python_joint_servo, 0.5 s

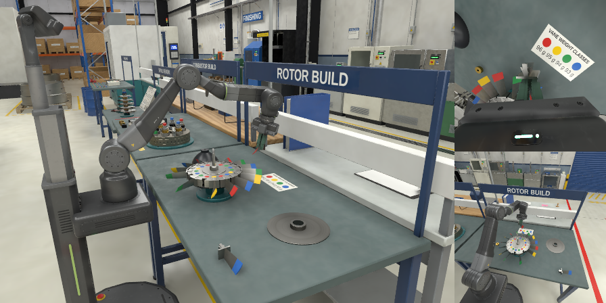R joints 8 53 44 10 93 132, 676 -112 168, -15 19 -97, 62 -75 -24, 5. Torso joints 472. Base. Camera -49 -1368 593, 39 87 -29, 91 -42 -3
arm.servo_j([0.136, 0.926, 0.769, 0.168, 1.626, 2.307])
arm.gripper.move(0.005)
torso.move(0.472)
base.move(0.000, 0.000, 0.000)

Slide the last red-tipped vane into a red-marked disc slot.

arm.servo_j([0.313, 0.710, 1.140, 0.127, 1.508, 2.086])
arm.gripper.move(0.000)
